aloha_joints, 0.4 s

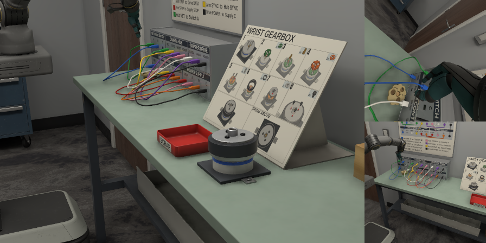R joints 76 54 71 90 -19 53 -86, 515 -143 980, 21 -13 -97, 37 93 -4, 13, tips 13 21 104, 12 57 105, 6 36 62. Torso joints 568. Base. Camera -54 -2040 1224, 35 89 -30, 93 -37 -4
[1.333, 0.951, 1.238, 1.566, -0.336, 0.924, -1.508, 0.16, 0.013, 0.021, 0.104, 0.012, 0.057, 0.105, 0.006, 0.036, 0.062, 0.568, 0.000, 0.000, 0.000]

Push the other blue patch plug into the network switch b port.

[1.326, 0.816, 1.138, 1.625, -0.300, 0.819, -1.215, 0.16, 0.014, 0.020, 0.105, 0.012, 0.058, 0.105, 0.005, 0.037, 0.062, 0.568, 0.000, 0.000, 0.000]
